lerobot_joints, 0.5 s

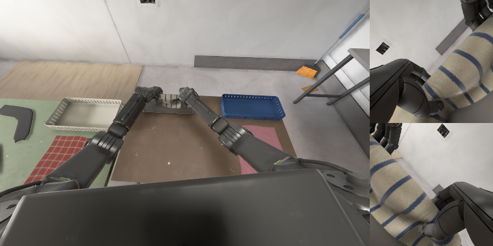R joints 38 2 -42 61 -4 -51 43, 651 -32 80, 17 1 -99, 99 4 17, 20, tips 13 21 105, 17 56 106, 3 52 106, -10 48 102, -24 50 92. L joints 39 12 -36 59 25 -41 7, 671 111 79, 16 -6 -99, -94 30 -17, 20, tips 13 -21 104, 17 -57 105, 3 -52 105, -11 -49 102, -23 -51 92. Torso joints 839. Base. Head -5 60. Camera 122 -4 691, 49 -4 -87, -8 -100 0
{"right_j1.pos": 37.8, "right_j2.pos": 2.5, "right_j3.pos": -42.1, "right_j4.pos": 60.9, "right_j5.pos": -3.8, "right_j6.pos": -51.5, "right_j7.pos": 42.9, "right_grip.pos": 25, "right_thumb_x.pos": 12.9, "right_thumb_y.pos": 21.3, "right_thumb_z.pos": 104.8, "right_index_x.pos": 17.5, "right_index_y.pos": 56.1, "right_index_z.pos": 105.6, "right_middle_x.pos": 3.0, "right_middle_y.pos": 51.8, "right_middle_z.pos": 106.2, "right_ring_x.pos": -10.4, "right_ring_y.pos": 48.0, "right_ring_z.pos": 102.3, "right_little_x.pos": -23.6, "right_little_y.pos": 49.6, "right_little_z.pos": 91.7, "left_j1.pos": 39.0, "left_j2.pos": 12.4, "left_j3.pos": -36.4, "left_j4.pos": 58.8, "left_j5.pos": 25.5, "left_j6.pos": -40.6, "left_j7.pos": 7.3, "left_grip.pos": 25, "left_thumb_x.pos": 12.8, "left_thumb_y.pos": -21.4, "left_thumb_z.pos": 104.3, "left_index_x.pos": 17.5, "left_index_y.pos": -57.1, "left_index_z.pos": 104.8, "left_middle_x.pos": 3.1, "left_middle_y.pos": -51.6, "left_middle_z.pos": 105.0, "left_ring_x.pos": -10.8, "left_ring_y.pos": -49.3, "left_ring_z.pos": 101.7, "left_little_x.pos": -23.2, "left_little_y.pos": -50.8, "left_little_z.pos": 91.7, "t1.pos": 838.5, "forward.pos": 0.0, "left.pos": 0.0, "turn_left.pos": 0.0, "pan.pos": -4.8, "tilt.pos": 60.2}

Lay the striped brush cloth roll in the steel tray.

{"right_j1.pos": 40.7, "right_j2.pos": -0.8, "right_j3.pos": -42.1, "right_j4.pos": 50.1, "right_j5.pos": -5.2, "right_j6.pos": -44.6, "right_j7.pos": 44.0, "right_grip.pos": 6, "right_thumb_x.pos": 12.8, "right_thumb_y.pos": 24.0, "right_thumb_z.pos": 104.0, "right_index_x.pos": 17.5, "right_index_y.pos": 54.9, "right_index_z.pos": 105.5, "right_middle_x.pos": 3.1, "right_middle_y.pos": 49.3, "right_middle_z.pos": 105.3, "right_ring_x.pos": -10.4, "right_ring_y.pos": 47.1, "right_ring_z.pos": 102.3, "right_little_x.pos": -23.6, "right_little_y.pos": 48.7, "right_little_z.pos": 91.7, "left_j1.pos": 42.1, "left_j2.pos": 9.9, "left_j3.pos": -36.9, "left_j4.pos": 48.5, "left_j5.pos": 28.2, "left_j6.pos": -34.4, "left_j7.pos": 3.2, "left_grip.pos": 23, "left_thumb_x.pos": 12.3, "left_thumb_y.pos": -22.8, "left_thumb_z.pos": 103.9, "left_index_x.pos": 17.5, "left_index_y.pos": -56.3, "left_index_z.pos": 104.8, "left_middle_x.pos": 3.1, "left_middle_y.pos": -50.7, "left_middle_z.pos": 104.7, "left_ring_x.pos": -10.8, "left_ring_y.pos": -49.8, "left_ring_z.pos": 101.6, "left_little_x.pos": -23.2, "left_little_y.pos": -51.4, "left_little_z.pos": 91.7, "t1.pos": 838.6, "forward.pos": -0.2, "left.pos": 0.0, "turn_left.pos": 0.0, "pan.pos": -4.7, "tilt.pos": 60.2}
